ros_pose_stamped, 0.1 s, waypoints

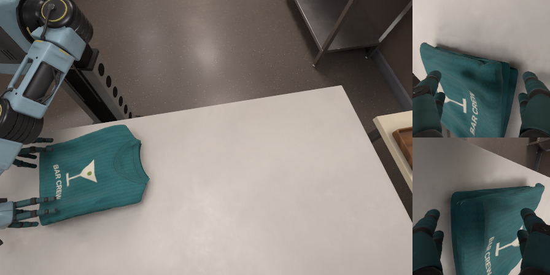R 307 18 79, -23 56 -79, -30 73 61, 112, tips 18 -68 131, 19 65 131, -19 65 131, -19 -68 130. L 500 98 79, -23 56 -79, 30 -73 -61, 112, tips 18 68 131, 19 -66 131, -19 -65 131, -19 68 131. Base. Camera 547 628 852, -41 -4 -91, -8 100 -1
right_pose: {position: {x: 0.3071, y: 0.0178, z: 0.0791}, orientation: {x: 0.183, y: -0.929, z: -0.316, w: 0.062}}
right_gripper: {position: 0.1117}
right_thumb: {thumb_x: 0.0182, thumb_y: -0.0678, thumb_z: 0.1306}
right_index: {index_x: 0.0186, index_y: 0.0651, index_z: 0.1314}
right_middle: {middle_x: -0.0186, middle_y: 0.0654, middle_z: 0.1311}
right_ring: {ring_x: -0.0186, ring_y: -0.0681, ring_z: 0.1304}
left_pose: {position: {x: 0.4996, y: 0.0980, z: 0.0787}, orientation: {x: -0.928, y: -0.185, z: 0.063, w: 0.317}}
left_gripper: {position: 0.1117}
left_thumb: {thumb_x: 0.0183, thumb_y: 0.0679, thumb_z: 0.1308}
left_index: {index_x: 0.0186, index_y: -0.0658, index_z: 0.1313}
left_middle: {middle_x: -0.0186, middle_y: -0.0653, middle_z: 0.1311}
left_ring: {ring_x: -0.0186, ring_y: 0.0676, ring_z: 0.1308}
base: {forward: 0.0000, left: 0.0000, turn_left: 0.000}

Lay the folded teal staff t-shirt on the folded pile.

right_pose: {position: {x: 0.3083, y: 0.0129, z: 0.0837}, orientation: {x: 0.183, y: -0.929, z: -0.316, w: 0.062}}
right_thumb: {thumb_x: 0.0182, thumb_y: -0.0667, thumb_z: 0.1309}
right_index: {index_x: 0.0186, index_y: 0.0656, index_z: 0.1308}
right_middle: {middle_x: -0.0186, middle_y: 0.0663, middle_z: 0.1306}
right_ring: {ring_x: -0.0186, ring_y: -0.0658, ring_z: 0.1310}
left_pose: {position: {x: 0.5007, y: 0.0935, z: 0.0838}, orientation: {x: -0.928, y: -0.185, z: 0.061, w: 0.317}}
left_thumb: {thumb_x: 0.0183, thumb_y: 0.0660, thumb_z: 0.1315}
left_index: {index_x: 0.0186, index_y: -0.0665, index_z: 0.1313}
left_middle: {middle_x: -0.0186, middle_y: -0.0662, middle_z: 0.1314}
left_ring: {ring_x: -0.0186, ring_y: 0.0666, ring_z: 0.1310}
